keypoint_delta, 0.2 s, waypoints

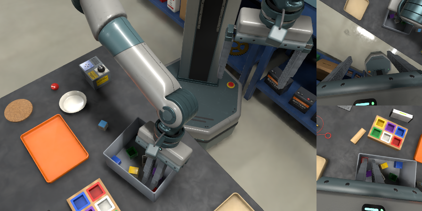R -13 745 257, -23 93 -30, -79 0 62, 15. L 220 507 422, 0 100 0, -98 0 20, 128. Camera 799, 1 83 56, 100 -1 0

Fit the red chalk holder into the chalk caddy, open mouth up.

R500514493499500498499500498 L500500500
